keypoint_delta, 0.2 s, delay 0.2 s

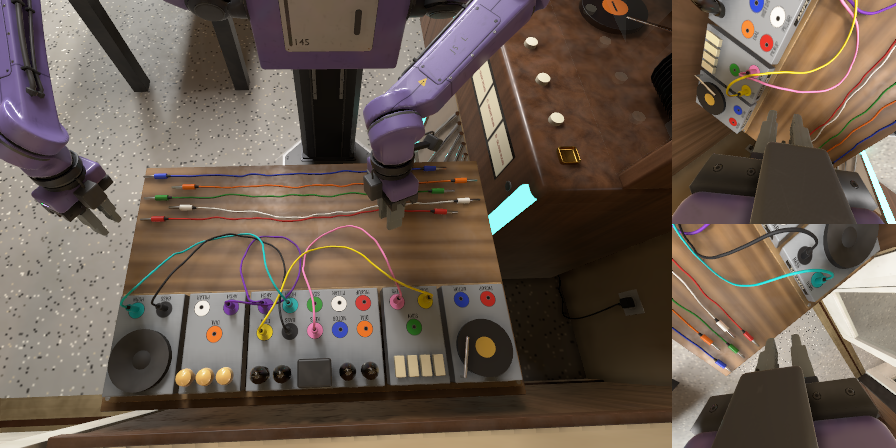R -423 611 247, 0 97 -22, -40 -21 -89, 22. L 113 609 259, 11 95 -31, -37 32 87, 22. Base. Camera 802, 1 93 37, 100 -2 0

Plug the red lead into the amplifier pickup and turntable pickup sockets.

R563577553370473539398479530 L560561541612469563592483554 B500500500
